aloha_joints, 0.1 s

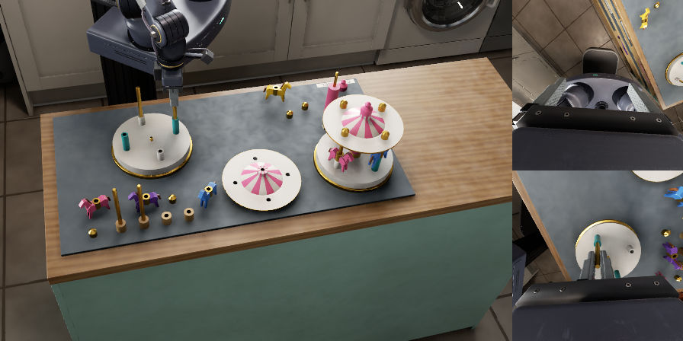R joints 64 1 28 116 -20 54 -55, 291 -427 162, 0 0 -100, 50 -86 0, 9. L joints -54 9 -7 84 -13 102 46, 304 55 423, 0 0 -100, 0 -100 0, 110. Torso joints 583. Base. Camera 919 -1418 1276, -24 60 -76, 90 42 6
[-0.938, 0.158, -0.114, 1.463, -0.222, 1.779, 0.805, 1.00, 1.116, 0.010, 0.493, 2.016, -0.356, 0.937, -0.965, 0.08, 0.583, 0.000, 0.000, 0.000]

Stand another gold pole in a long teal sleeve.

[-0.938, 0.158, -0.114, 1.463, -0.222, 1.779, 0.805, 1.00, 1.116, 0.022, 0.490, 2.021, -0.366, 0.924, -0.958, 0.00, 0.583, 0.000, 0.000, 0.000]
